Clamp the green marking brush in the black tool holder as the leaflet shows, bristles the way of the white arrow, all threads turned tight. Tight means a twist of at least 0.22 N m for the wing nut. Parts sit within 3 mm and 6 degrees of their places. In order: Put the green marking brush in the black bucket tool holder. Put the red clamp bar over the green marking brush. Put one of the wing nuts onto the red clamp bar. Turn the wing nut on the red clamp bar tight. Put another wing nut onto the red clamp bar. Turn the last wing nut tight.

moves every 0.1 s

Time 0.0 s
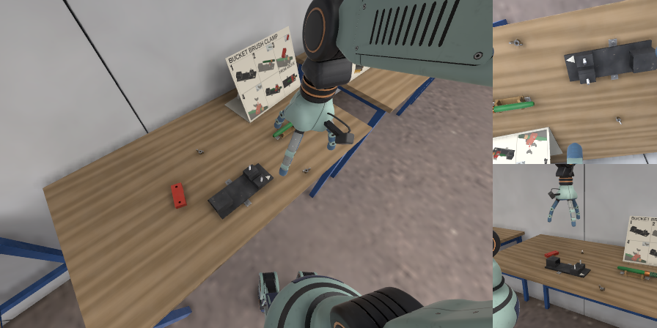C556 R530591326500600500400500499142t500418647i571541647m429541647e554504245

hold
B501500503
B502501512
B504502525
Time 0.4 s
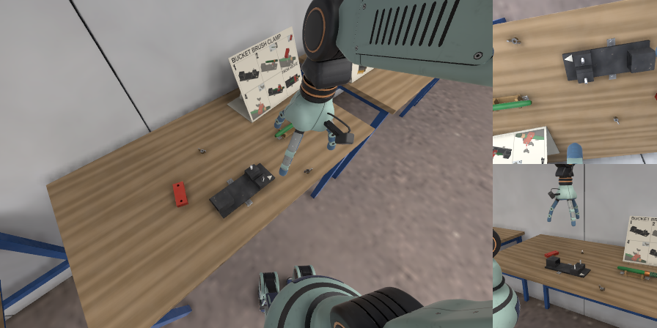C556 R530591326500600500400500499142t500418647i571541647m429541647e554504245

B506502537
B507503547
B509504557
B510505565
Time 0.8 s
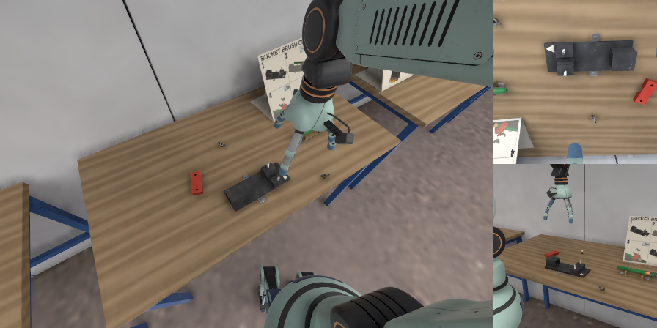C556 R530591326500600500400500499142t500418647i571541647m429541647e554504245

B511505571
B512505575
B512505576
B512505575
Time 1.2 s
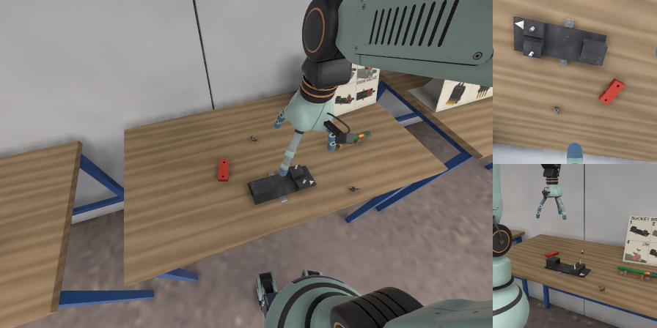C556 R530591326500600500400500499142t500418647i571541647m429541647e554504245

B512505574
B511505570
B510505564
B509504557
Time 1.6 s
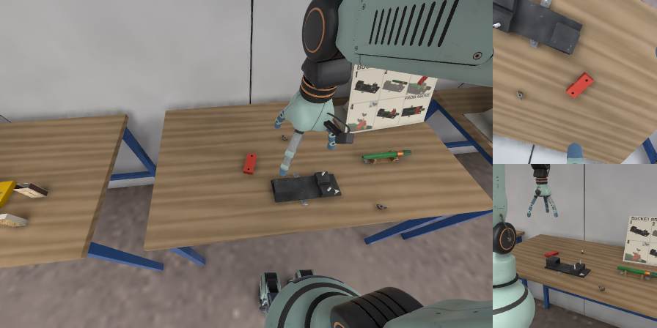C556 R530591326500600500400500499142t500418647i571541647m429541647e554504245

B508503547
B506502537
B504502525
B502501512
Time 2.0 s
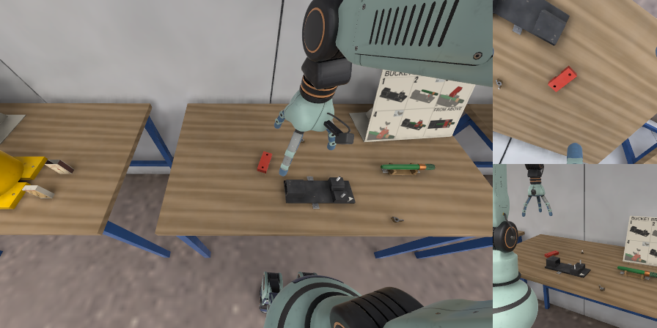C556 R530591326500600500400500499142t500418647i571541647m429541647e554504245

hold
hold
hold
hold
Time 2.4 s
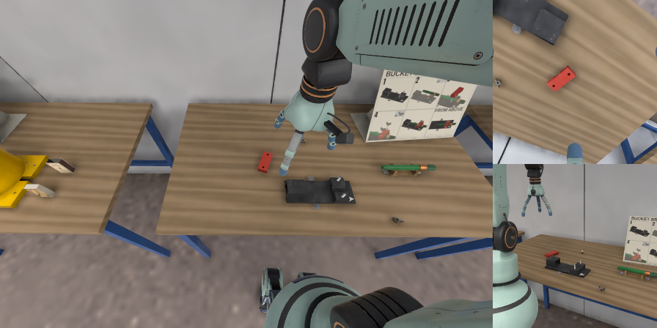C556 R530591326500600500400500499142t500418647i571541647m429541647e553504245

R501501500500501500500t500501500i499500500m501500500
R509504502500506501500t500512500i490494500m510494500
R519507505500513502500
R531513508500522502500t500510499i491495499m509495499
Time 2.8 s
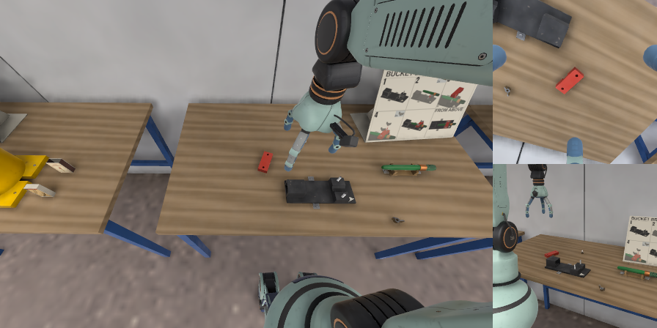C556 R536594327498600500401498513125t500429647i561535647m439535647e553504246

R543518510499531503500t500507499i491495499m509495499
R552521512498536504500t500506500i490494500m510494500
R555523514498539504500t500505500i490494500m510494500
R555523514498539504500t500506500i489494500m511494500
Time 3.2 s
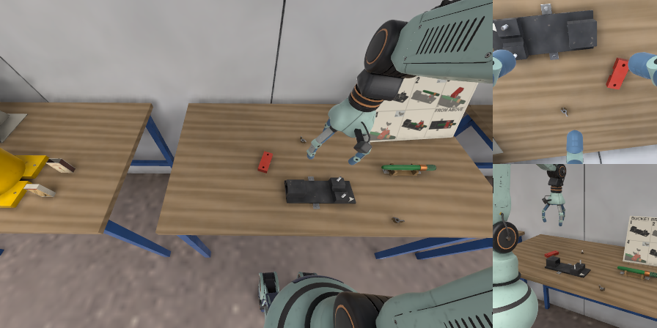C556 R558603333491600500423493564102t500437647i550529647m450529647e553505252

R557523514497540504500t500507500i490495500m510495500
R556522513496539503500t500508500i496497500m504497500
R557523514495540503500t500509500i497498500m503498500
R556524514494540503500t500509500
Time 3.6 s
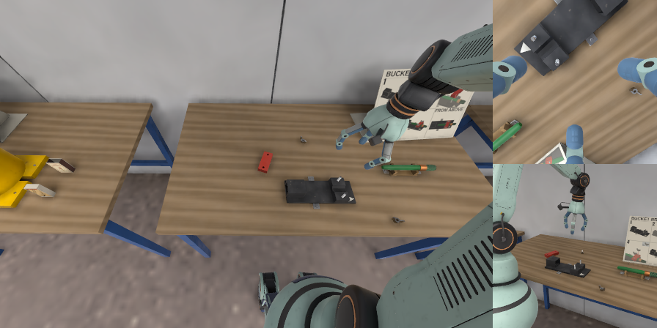C556 R583613339484599500474495596085t500447646i543525647m457525647e560509267

R555523514494538504500t500504500i488493499m512493499
R555523514493538504500t500503500i499500500m501500500
R555523514493539503500
R555523514492539503500
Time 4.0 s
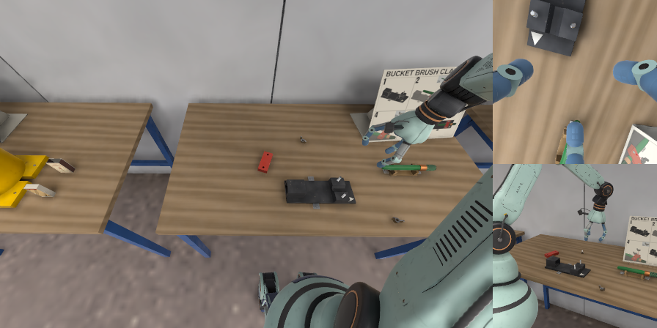C556 R607623345478597500532507595078t500452646i540523647m460523647e575518281

R556524515491539504500i502501500m498501500
R557525515490538504500
R555525514490537504500
R554528514490538504500
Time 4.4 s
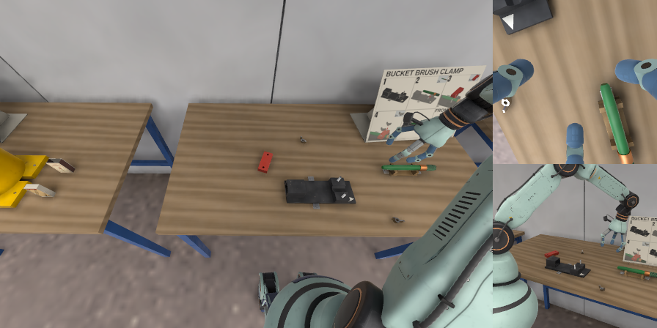C556 R632634351470595500577524559080t500452646i541524647m459524647e594535293

R552530514489537503500
R547532512489535503500
R539533511490532503500
R525529507492524502500
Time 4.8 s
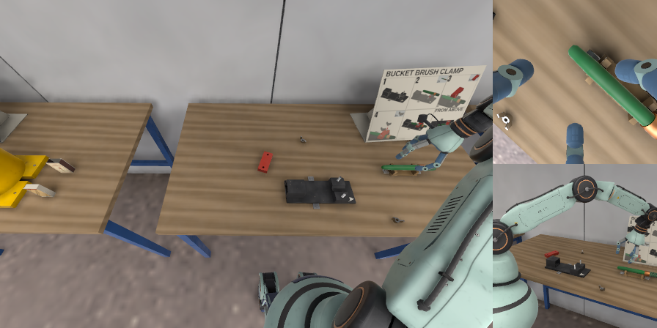C556 R651648356465594500593535510080t500452646i541524647m459524647e611559299

R513523504494517502500
R504512502
R500504501500502500500
hold
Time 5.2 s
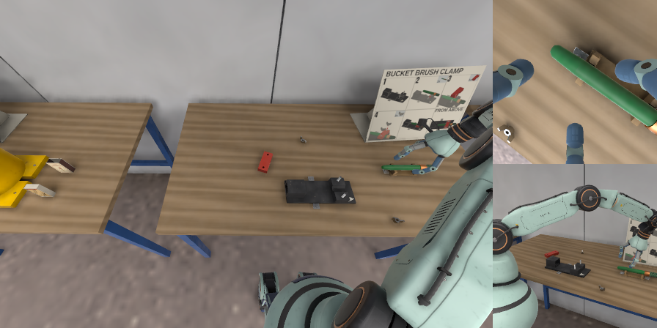C556 R653652357464593501593536499080t500452646i541524647m459524647e614567300

R500500500500500499500
hold
hold
R500509502
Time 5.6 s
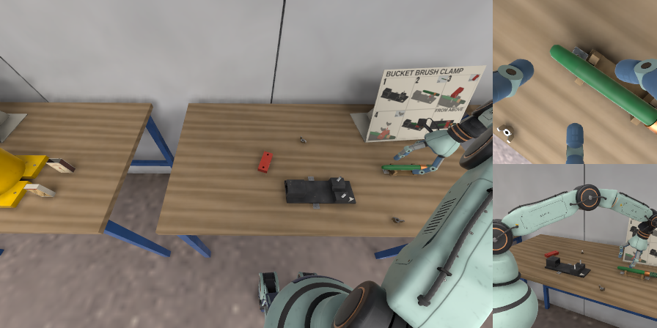C556 R653653357464593501593536499080t500452646i541524647m459524647e614567300

R501518503500499500500
R501522503
R500522503
R500518501
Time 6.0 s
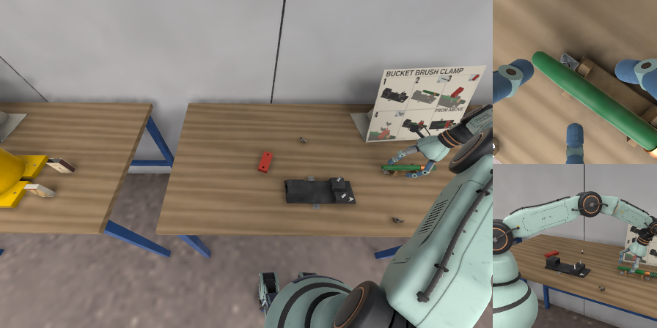C556 R653662358464593500593536499080t500452646i541524647m459524647e615573302

R500512500
R500506500
hold
hold
hold
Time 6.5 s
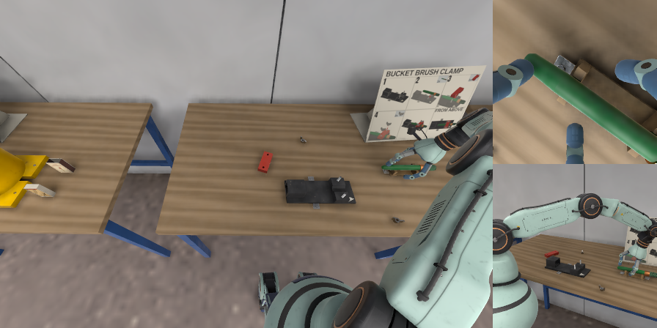C556 R653664358464593500593536499080t500452646i541524647m459524647e616575302

Ri493496501m507496501
Ri496497502m504497502
Ri496497502m504497502
Ri495497502m505497502
